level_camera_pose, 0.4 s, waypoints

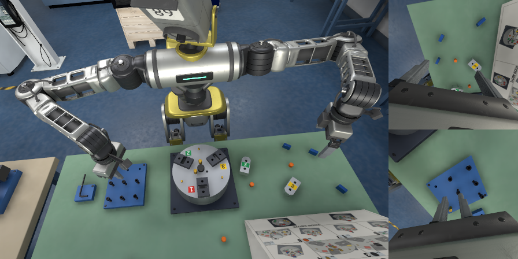R -299 648 289, 3 100 -1, -22 0 -98, 25. L 392 575 356, 0 100 0, -28 0 -96, 110. Base. Camera 757, -5 81 58, 100 6 0
R425662322503600499478500402025 L598644339500600500472500404110 B500500500

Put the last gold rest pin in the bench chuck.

R408670333500600500457500410025
